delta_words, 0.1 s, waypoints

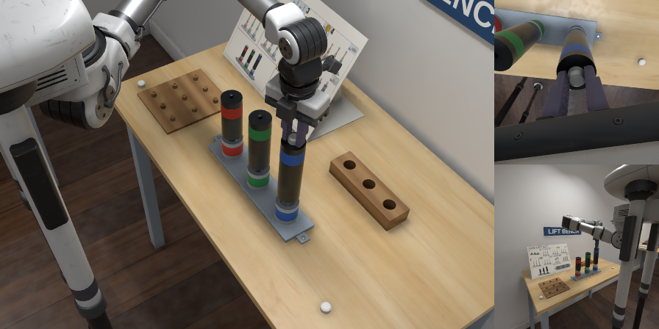R 94 805 778, 0 100 0, 79 0 -61, 20. Base. Camera 1074, 0 75 66, 100 0 0

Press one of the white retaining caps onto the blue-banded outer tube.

R left 1 up 1 tipaway 0 open 14 B501499500
